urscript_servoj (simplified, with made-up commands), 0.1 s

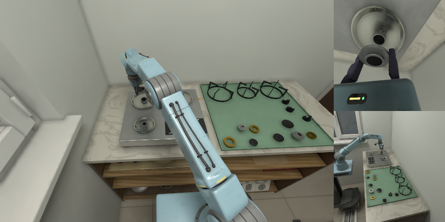R joints -29 58 -5 47 -22 90 -31, 671 311 1010, -1 0 -100, -50 87 0, 58. Torso joints 555. Base. Camera 20 180 1542, 68 -4 -73, -5 -100 0
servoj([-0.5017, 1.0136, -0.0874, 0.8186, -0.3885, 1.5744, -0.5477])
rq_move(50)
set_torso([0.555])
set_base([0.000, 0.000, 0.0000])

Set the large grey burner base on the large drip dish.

servoj([-0.5006, 1.0157, -0.0865, 0.8257, -0.3850, 1.5625, -0.5433])
rq_move(84)
